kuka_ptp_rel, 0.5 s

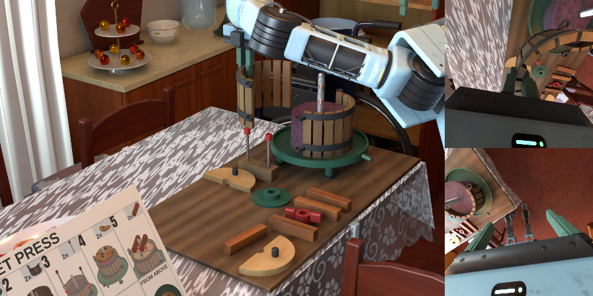R joints 151 28 -90 100 -57 101 -105, 420 -100 418, 0 0 -100, 0 -100 0, 110. L joints -34 129 66 81 108 -93 -43, 555 385 297, -1 1 -100, -94 -35 0, 14. Torso joints 407. Base. Camera -948 1366 906, 78 -47 -42, -52 -85 -3

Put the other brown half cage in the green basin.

R: PTP_REL {A1 0.13, A2 -0.04, A3 0.07, A4 -0.03, A5 0.07, A6 0.07, A7 0.06}
L: PTP_REL {A1 -3.41, A2 15.49, A3 2.77, A4 -4.80, A5 3.75, A6 2.57, A7 10.23}
L: GRIP(0.1)
